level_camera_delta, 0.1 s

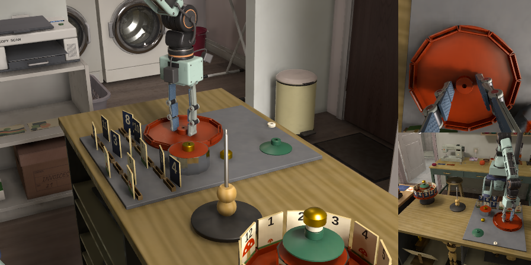R -56 545 1291, -1 100 0, 79 0 -61, 46. Base. Camera 582, -1 40 92, 100 3 0

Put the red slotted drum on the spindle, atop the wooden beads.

R500501500500500500477 B500500500
